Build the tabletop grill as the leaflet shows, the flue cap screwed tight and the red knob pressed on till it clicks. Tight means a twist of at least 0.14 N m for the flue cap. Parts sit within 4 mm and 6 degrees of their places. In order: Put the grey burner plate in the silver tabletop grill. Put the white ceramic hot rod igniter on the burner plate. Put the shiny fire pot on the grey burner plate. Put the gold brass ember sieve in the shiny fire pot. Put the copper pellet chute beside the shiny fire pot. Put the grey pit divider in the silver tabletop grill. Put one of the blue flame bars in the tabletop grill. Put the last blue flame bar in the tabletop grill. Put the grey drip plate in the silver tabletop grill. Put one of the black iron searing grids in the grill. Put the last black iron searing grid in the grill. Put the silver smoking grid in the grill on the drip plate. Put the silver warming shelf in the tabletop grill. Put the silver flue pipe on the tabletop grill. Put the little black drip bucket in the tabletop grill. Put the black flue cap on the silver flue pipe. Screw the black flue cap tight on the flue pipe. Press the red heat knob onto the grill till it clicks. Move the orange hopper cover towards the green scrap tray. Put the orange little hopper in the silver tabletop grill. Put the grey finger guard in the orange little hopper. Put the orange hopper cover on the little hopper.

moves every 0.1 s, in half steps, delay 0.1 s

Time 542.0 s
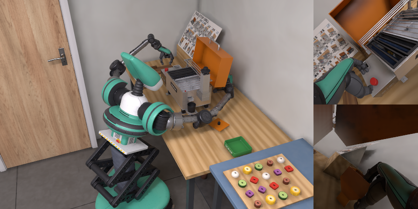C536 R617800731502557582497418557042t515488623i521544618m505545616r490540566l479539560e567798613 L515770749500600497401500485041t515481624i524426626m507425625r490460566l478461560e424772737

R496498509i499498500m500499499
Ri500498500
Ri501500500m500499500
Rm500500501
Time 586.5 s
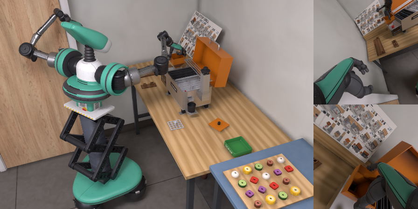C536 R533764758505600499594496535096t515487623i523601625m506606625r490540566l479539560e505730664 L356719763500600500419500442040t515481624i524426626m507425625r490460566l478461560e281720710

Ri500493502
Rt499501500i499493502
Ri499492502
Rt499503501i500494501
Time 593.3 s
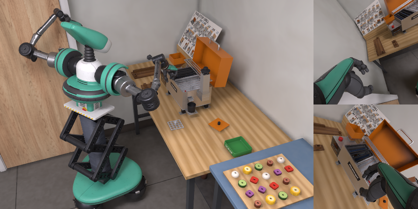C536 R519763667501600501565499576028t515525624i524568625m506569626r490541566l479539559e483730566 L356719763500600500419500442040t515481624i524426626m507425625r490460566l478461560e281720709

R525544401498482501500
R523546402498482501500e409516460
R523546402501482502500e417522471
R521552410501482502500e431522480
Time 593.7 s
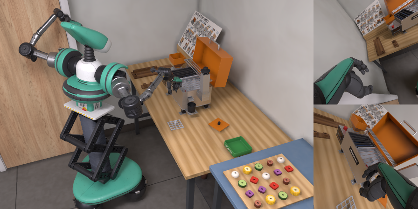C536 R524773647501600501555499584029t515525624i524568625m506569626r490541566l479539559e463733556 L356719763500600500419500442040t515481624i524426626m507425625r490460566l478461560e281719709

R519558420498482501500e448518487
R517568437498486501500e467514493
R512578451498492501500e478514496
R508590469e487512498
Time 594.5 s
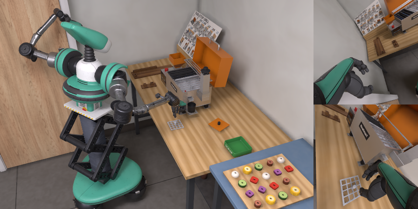C536 R528802630500600500546500589029t515525624i524568625m506569626r490541566l479539559e455738554 L356719763500600500419500442040t515481624i524426626m507425625r490460566l478461560e281720709

R500512500e504492500
hold
hold
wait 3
R491516500e499488498
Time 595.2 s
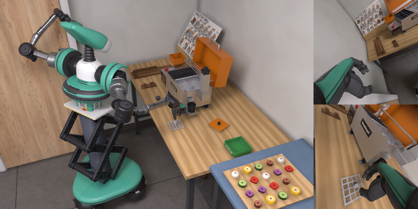C536 R528805630500600500547500588029t515525624i524568625m506569626r490541566l479539559e456737554 L356719763500600500419500442040t515481624i524426626m507425625r490460566l478461560e281719709

R483534502502498499500e504478500
R488540502
R496538500500500500500
R500534500
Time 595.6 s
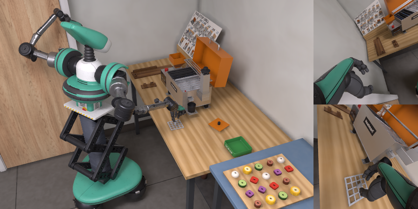C536 R525812630500600501546499589029t515525624i524568625m506569626r490541566l479539559e458734555 L356719763500600500419500442040t515481624i524426626m507425625r490460566l478461560e281719709

R500530500e515494503
R500518500e510490502
hold
hold
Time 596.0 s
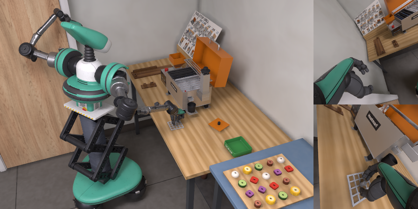C536 R525817630500600500546500589029t515525624i524568625m506569626r490541566l479539559e460733555 L356719763500600500419500442040t515481624i524426626m507425625r490460566l478461560e281720709

hold
Rt500502500i500498500m500497499
Rt500504500i500496500m500494499
Rt500504500m500495500
Rt500504500i500496500m500496500
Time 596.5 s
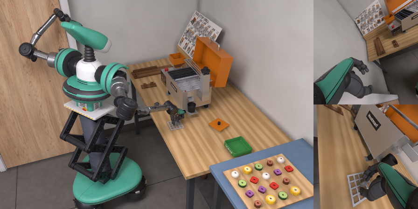C536 R525817630500600501546500589025t515526624i524566625m506566625r490541566l479539559e460733555 L356719763500600500419500442040t515481624i524426626m507425625r490460566l478461560e281720710

Rt500504500i500496500m500496500
Ri500496500m500495500
Rt500503500i500496500m500496500
Rt500503500i500496500m500495500
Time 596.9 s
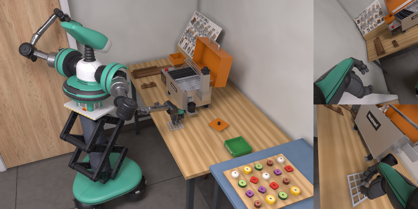C536 R525817630500600501546500589015t515531624i524561625m506560625r490541566l479539559e460733555 L356719763500600500419500442040t515481624i524426626m507425625r490460566l478461560e281720710

Rt500504500i500496500m500495500
Rt500502500i500496500m500495500
Rt500499500i500495500m500501500
Ri500495500m500501499
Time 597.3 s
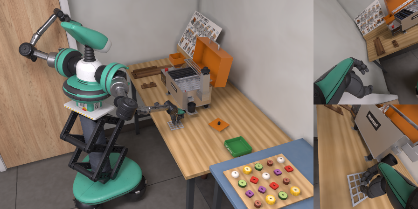C536 R525817630500600501546500589008t515533625i524556625m506556626r490541566l479539559e460733555 L356719763500600500419500442040t515481624i524426626m507425625r490460566l478461560e281720710

Ri500495500
Rt500505499i499499499m500496499
Rt501510498i499498499m500494499r500500497l500500498
Rt501507499i499500499m500496499
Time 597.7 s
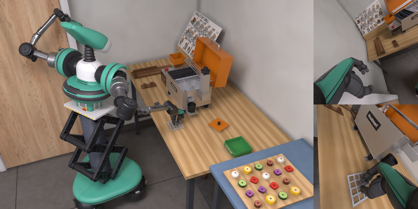C536 R525817630500600501546500589007t515532624i524553625m506556625r490541566l479539559e460733555 L356719763500600500419500442040t515481624i524426626m507425625r490460566l478461560e281720710

R500498500t501507498i499499499m500496498r500500497l501500497
R500486500t500507498i499498499m500495498r500500497
R500474500t500508498i499497499r500500497l501501498
R500478500r500500497l500500498
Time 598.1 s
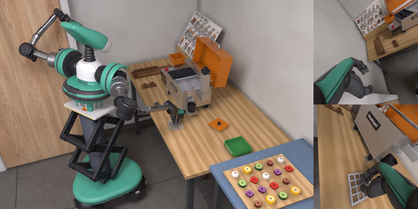C536 R525815630500600500546500589006t516534624i523554625m506556626r490540562l479539556e459733555 L356719763500600500419500442040t515481624i524426626m507425625r490460566l478461560e281720710

Rr500500497l500500498
R502498499l500500498
hold
R500494500t499507498m499495497r500501498l500501498
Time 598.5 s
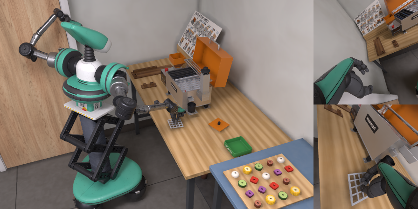C536 R525813630500600500546500589006t516534625i523554625m506556626r490540559l479540554e459732555 L356719763500600500419500442040t515481624i524426626m507425625r490460566l478461560e281720710

R497478504
R496456509
R493432526m500495498r499501499l500501499
R491418543500498500500e503488501
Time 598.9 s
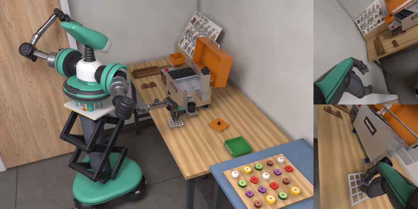C536 R525807631500600501546500589006t515534624i523554625m506556625r491541557l478541552e458730555 L356719763500600500419500442040t515481624i524426626m507425625r490460566l478461560e281720710

R487416561t500508498r499501499e515492503
R485420574500498500500t500510497m500493497r500501499e531494508
R483424579500498500500t500511496i499496498
R482426582500498500500
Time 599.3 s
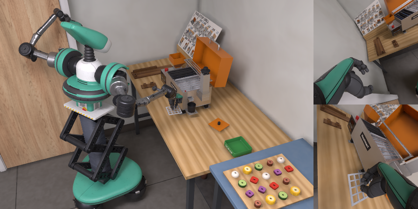C536 R522790645500600500545500589006t515534624i523554625m506556626r490542556l478542551e463728556 L356719763500600500419500442040t515481624i524426626m507425625r490460566l478461560e281720709

R483426584500496500500t499510497
R481426584m500493496
R481426584502498499500e576508537
R480426583502498499500e581512546
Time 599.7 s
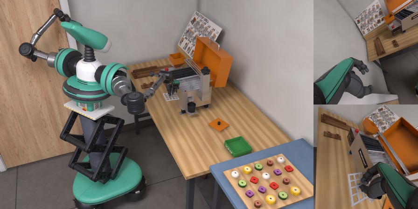C536 R518775662500600500543500590006t515534624i523553625m506555625r490543556l478541551e478728562 L356719763500600500419500442040t515481624i524426626m507425625r490460566l478461560e281720709

R483426584i500497500
R485428583500498500500
R488436585500496500500
R495446584
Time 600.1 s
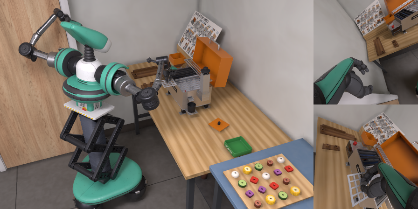C536 R515761677501600500542499591006t515534624i524553625m507556625r490543556l478541551e491729572 L356719763500600500419500442040t515481624i524426626m507425625r490460566l478461560e281719709

R502460585
R509470586502498499500
R514480587
R520488589501498497500
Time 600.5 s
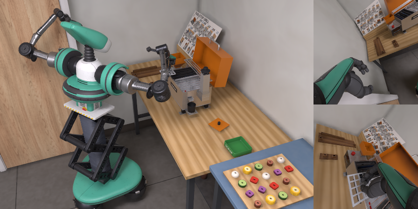C536 R515752695501600500540499591005t515534624i524553625m507556625r490543556l478541551e506729591 L356719763500600500419500442040t515481624i524426626m507425625r490460566l478461560e281719709

R524494589499496498500
R526496588
R526498588502498499500
R526498588e512496584
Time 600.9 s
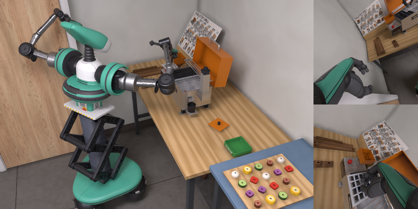C536 R520751716501600500538500592005t515534624i524553625m507556625r490543556l478541551e514731615 L356719763500600500419500442040t515481624i524426626m507425625r490460566l478461560e281719709

R528500587502498499500
R528498587
R528500587501498497500
R528500587501498497500
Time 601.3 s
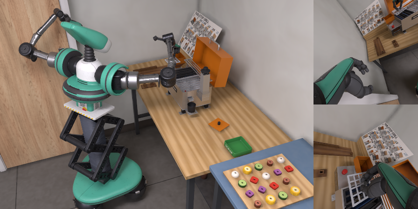C536 R524751732501600500537500593005t515534624i524553625m507556625r490543556l478541551e515730629 L356719763500600500419500442040t515481624i524426626m507425625r490460566l478461560e281719709

R528500587501496497500
R527498585i499499499m499492497
R522498572
R518498552504500498500
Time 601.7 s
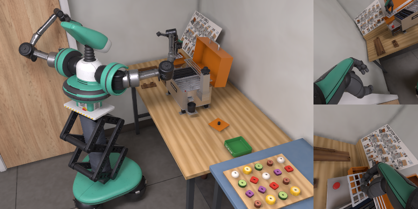C536 R530751753501600499535500594006t515534624i524553625m506556625r490543556l478541551e511729652 L356719763500600500419500442040t515481624i524426626m507425625r490460566l478461560e281719709

R511500526
hold
hold
Rt499507498i500498499m500494497
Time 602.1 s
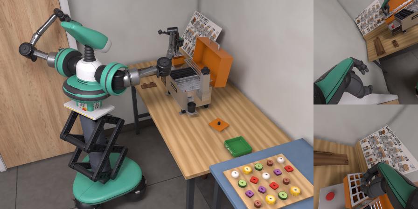C536 R531751758502600500535499594006t515534624i523554625m506556626r490543556l478541551e509729655 L356719763500600500419500442040t515481624i524426626m507425625r490460566l478461560e281719709

hold
hold
hold
hold
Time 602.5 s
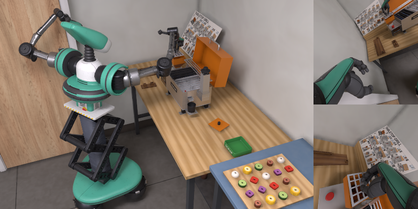C536 R531751758502600501535499594006t515534624i524554625m507556626r490543556l478541551e509729655 L356719763500600500419500442040t515481624i524426626m507425625r490460566l478461560e281719709

R508508498510502493500e509506479
R514518497519504488500e516516462
R512520496513504491500e512516467
R504514498e504508486
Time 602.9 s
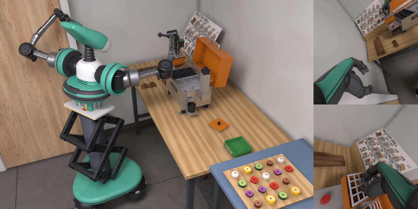C536 R534754758508599509537489592006t515534624i524554625m507556626r490543556l478542551e512731649 L356719763500600500419500442040t515481624i524426626m507425625r490460566l478461560e281719709

R500508500502500499500
R498504501
hold
R501500497
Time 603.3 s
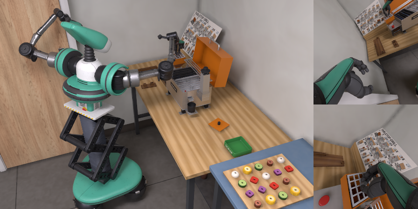C536 R534755758508599510537488592006t515534624i524554625m507556626r490543556l478541551e512732649 L356719763500600500419500442040t515481624i524426626m507425625r490460566l478461560e281719709

R499500494
R497500495498500501500
R498500496495500503500
R500500500493500504500
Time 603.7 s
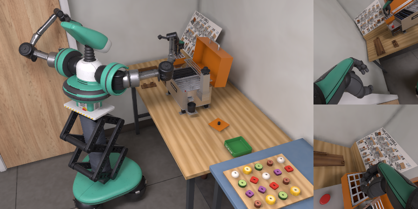C536 R533755757508599509537489592006t515534624i524554625m507556626r490543556l478541551e512732648 L356719763500600500419500442040t515481624i524426626m507425625r490460566l478461560e281719709

R502502504491500505500
R500504504491500505500
R502508504493500504500
R502510504
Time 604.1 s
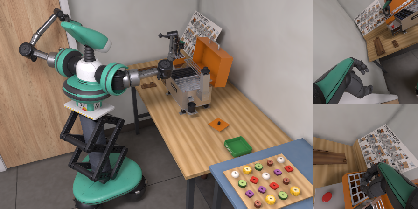C536 R533756758504600502537496593006t515533625i524553625m507555625r490543556l478541551e510731652 L356719763500600500419500442040t515481624i524426626m507425625r490460566l478461560e281719709

hold
hold
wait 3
R497500499
R495502498
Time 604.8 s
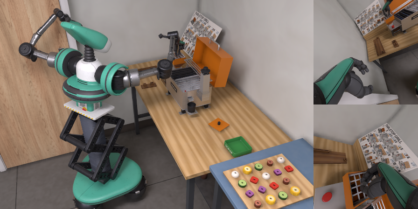C536 R534757758504600502537496593007t515533625i524553625m507555625r490543556l478541551e510731653 L356719763500600500419500442040t515481624i524426626m507425625r490460566l478461560e281719709

R495504498
R496506497
hold
hold
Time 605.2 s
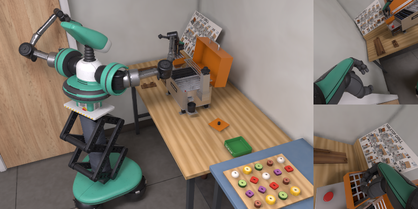C536 R533758758504600502537497593006t515533625i524553625m507555625r490543556l478542551e511731652 L356719763500600500419500442040t515481624i524426626m507425625r490460566l478461560e281719709

hold
hold
R500498500
hold
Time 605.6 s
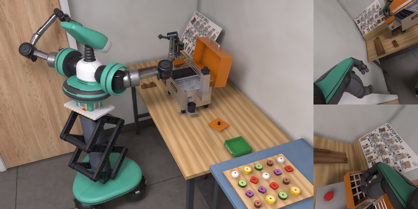C536 R533758758504600502537497593006t515533625i524554625m507555625r490543556l478541551e511731652 L356719763500600500419500442040t515481624i524426626m507425625r490460566l478461560e281719709

hold
R500502500499500503500
R503506501498500505500
R503510501497500508500
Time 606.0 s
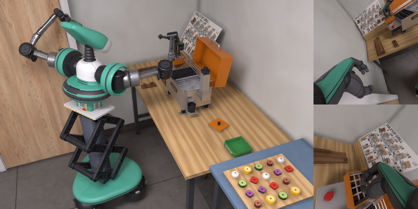C536 R533758758503600502537497593006t515533625i524554625m507555625r490543556l478541551e510732653 L356719763500600500419500442040t515481624i524426626m507425625r490460566l478461560e281719709

R503512501497500511500
R503514501496500514500
R505516502497500511500
R503514501498500505500t500509498i500499500
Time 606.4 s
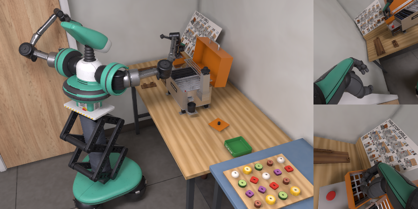C536 R533761758496600499537502593006t515533625i524554625m507555625r490543556l478541551e510732654 L356719763500600500419500442040t515481624i524426626m507425625r490460566l478461560e281719709

R500512500499500503500
R500510500
R500510500
R500508500
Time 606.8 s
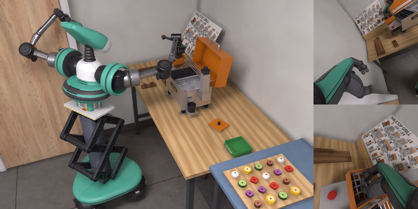C536 R533764758493600498537504593006t515534625i524554625m507555625r490543556l478541551e509733655 L356719763500600500419500442040t515481624i524426626m507425625r490460566l478461560e281719709

R500506500
hold
hold
hold
hold
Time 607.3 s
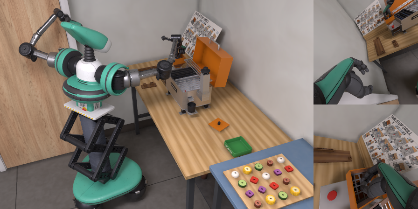C536 R533765758493600498537504593009t515532625i524554625m507556626r490543556l478541551e509734655 L356719763500600500419500442040t515481624i524426626m507425625r490460566l478461560e281719709

hold
Rt500504499m500497499
Rt500499500i500499500m500499500
Ri500501500m500501500
Rt500498500i500502500m500502500
Rt500498500i500503500m500503500
Rt500497500i500504500m500503500
Rt500497500i500507500m500506500r500500503l500499501
Rt500499500r500499504l501497503
Rt500501499r500497504l501498505
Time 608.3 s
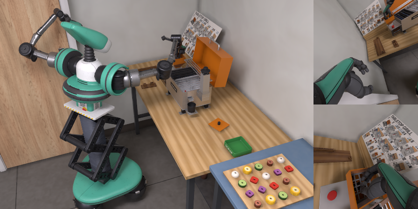C536 R533765758493600498537504593017t515529625i524560625m507561626r490542558l478541552e509734655 L356719763500600500419500442040t515481624i524426626m507425625r490460566l478461560e281719709

Rr500498505
Rr500500504l500500502
Rr500500504l500500502
R499494498r500500502
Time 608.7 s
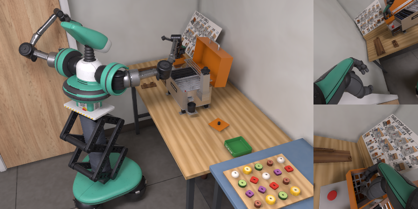C536 R533765758493600498537504593018t515530624i524563625m507563626r490540563l479539556e509734655 L356719763500600500419500442040t515481624i524426626m507425625r490460566l478461560e281719709

R499486498r500500502l500500502
R499472498
R497460499l500500502
R497448499r500500501
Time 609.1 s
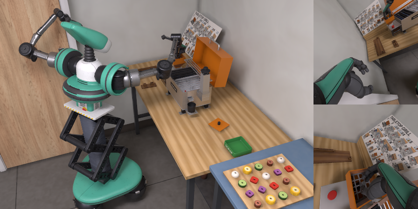C536 R533762758493600498537504593018t515530624i524563625m507563626r490540565l478539558e509733655 L356719763500600500419500442040t515481624i524426626m507425625r490460566l478461560e281719709

R497436499
R497442499l501500500e494468510
R497468499
hold
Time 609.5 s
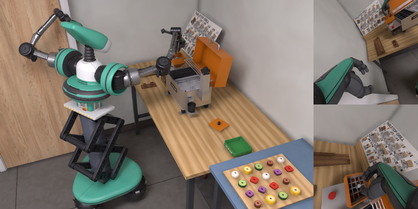C536 R533750758493600498537504593018t515530624i524563625m507563626r490540566l479539560e508727657 L356719763500600500419500442040t515481624i524426626m507425625r490460566l478461560e281719709

R500500500
hold
hold
hold
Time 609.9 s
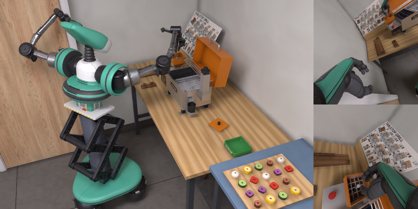C536 R533750758493600498537504593018t515530624i524563625m507563626r490540566l479539559e508727657 L356719763500600500419500442040t515481624i524426626m507425625r490460566l478461560e281719709

R502480495t500494500i500506500m500506499
R507462487t500493500i500508500m500507499
R516448467500502500500m500506500
R526446446500506500500
